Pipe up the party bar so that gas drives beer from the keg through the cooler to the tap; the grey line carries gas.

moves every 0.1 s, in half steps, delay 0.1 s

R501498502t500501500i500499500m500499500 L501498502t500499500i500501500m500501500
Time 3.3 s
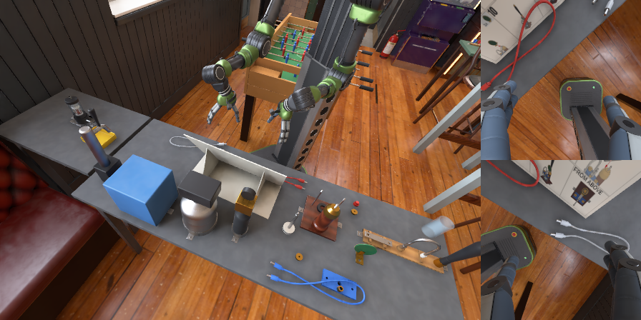C550 R490675457493599487405489472126t500425646i512574647m488574647e526612531 L554675447486599494463500593126t500575645i512426647m488426647e627627497

R499496513497508502500t500509500i500491500m500491500 L493494500498502504500t500491500i500509500m500509500
R495490529491520504500t500512500i500488500m500488500 L480486499495506508500t500488500i500512500m500512500
R490486550484534505500t500511500i500489500m500489500 L466476496492510513500t500489500i500511500m500511500
R488482565481544508500t500510499i500490499m500490499 L455468493488512515500t500489500i500511500m500511500
R484478575477552508500t500511500i500489500m500489500 L447464492486514519500t500489500i500511500m500511500
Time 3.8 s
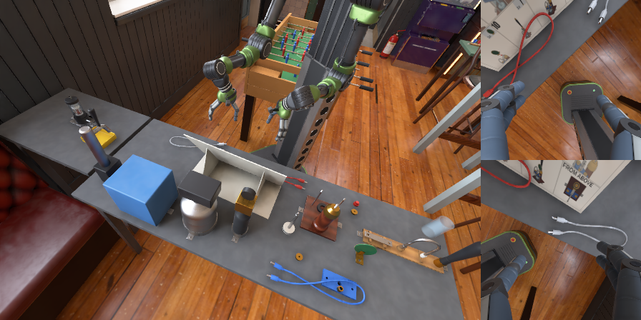C550 R488673464487597481402485489103t500439646i512559647m488559647e530619541 L549672445479597491468502595104t500561646i512440647m488440647e626628495

R484476582473558506500t500511500i500489500m500489500 L440462489484516520500t500489500i500511500m500511500
R484474585470558505500t500512500i500488500m500488500 L439460487484518520500t500489500i500511500m500511500
R484476582469556504500t500511500i500489500m500489500 L440460489484516520500t500489500i500511500m500511500
R484476577471552502500t500511500i500489500m500489500 L445462488485516517500t500489500i500511500m500511500
R487478571471548500500t500511500i500488500m500488500 L450466490487514516500t500489500i500511500m500511500
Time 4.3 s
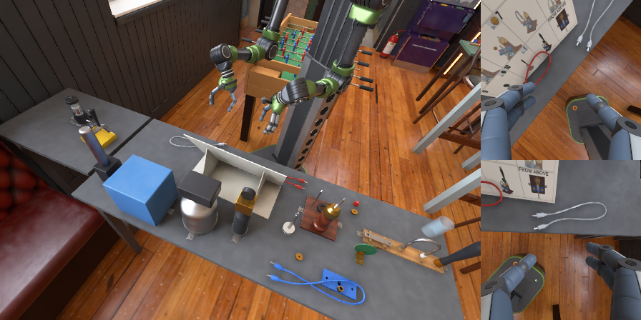C550 R484668481473591469407485534069t500456646i512543647m488543647e544628563 L536664442464592484479509597070t500544646i512457647m488457647e623629490

R487480564476542499500t500512500i500488500m500488500 L455470489485512514500t500489500i500512500m500512500
R488484555477536498500t500512500i500488500m500488500 L458474491487510513500t500488500i500512500m500512500
R490486547480530499500t500512500i500488500m500488500 L465478494490508511500t500488500i500512500m500512500
R491488542483526499500t500503500i500499500m500499500 L471480495492508510500t500491500
R494490535486522500500t500514496i500489497m500489497 L478484495493506507500t500486496i500511497m500511497
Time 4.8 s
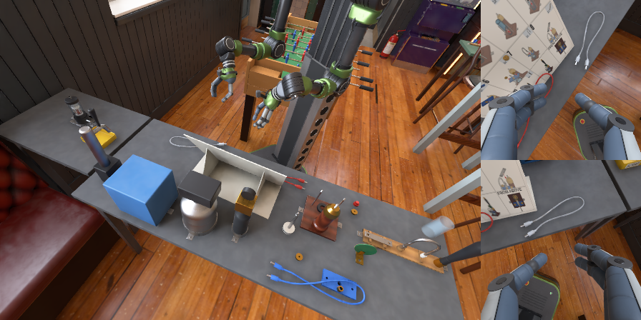C550 R481664492465586462420494559037t500472646i512527647m488527647e555630574 L526658440455587479485516598037t500527646i512473647m488473647e619630486

R496492527488518500500t500505500i500495500m500495500 L483488497494504506500t500496500i500504500m500504500
R498494518493512500500t500504500 L489490498495502503500t500488497i500509498m500509498
Rt500507498i500494499m500494499 Lt500477490i500518494m500518494
Rt500524490i500482494m500482494 Lt500496499i500504499m500504499
R501500502t500499501i500500501m500500501 Lt500510503i500494502m500494502
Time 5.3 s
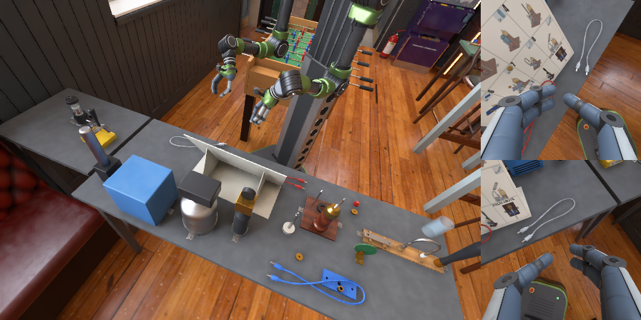C550 R480663496462584461425497566012t500487642i512516645m488516645e559630577 L524656440452585477487519597000t500506639i512489643m488489643e618630485

Ri500505502m500505502 Lt500516506
Rt500486505
hold
hold
R504498502 L504498502
hold
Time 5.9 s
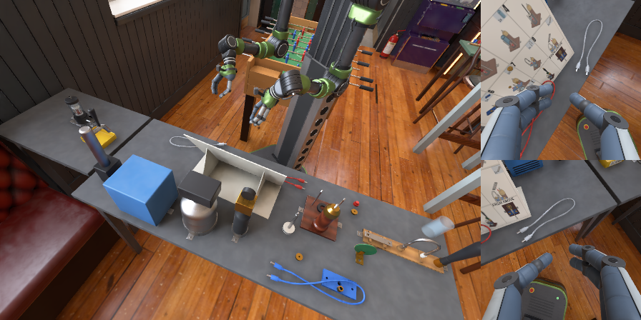C550 R480663496462584461425497566025t500478645i512521647m488521647e559630577 L524656440452585477487519597026t500522645i512479646m488479646e619630486

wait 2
B501500501
B508499507
B521497518
B534496530
B544495538
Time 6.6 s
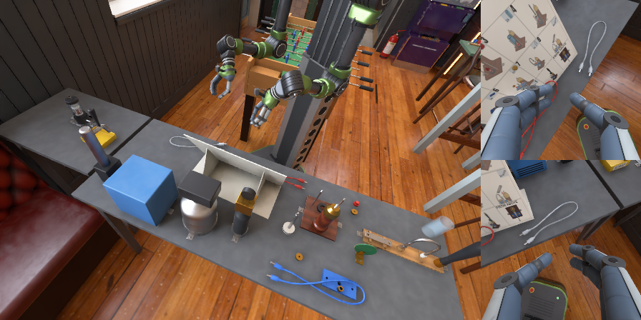C550 R477662488464584459422497562025t500478645i512521647m488521647e549630572 L523656434453585475482519596026t500522645i512479646m488479646e614630483

B549495542
B549495543
B544496539
B535496531
R514492507498500501500 B522497521
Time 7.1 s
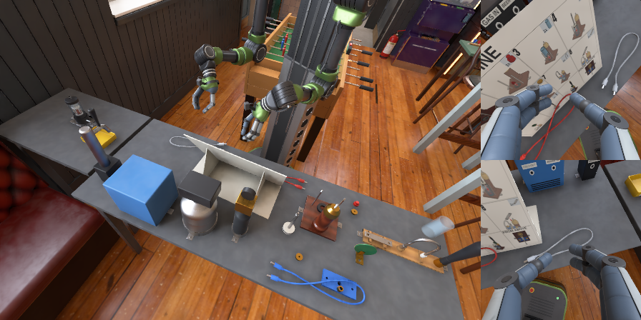C550 R461664458471584455414497550025t500478645i512521647m488521647e523630554 L514657411458585469468519593026t500522645i512479646m488479646e600630476

B509499509
R507496507
hold
hold
hold
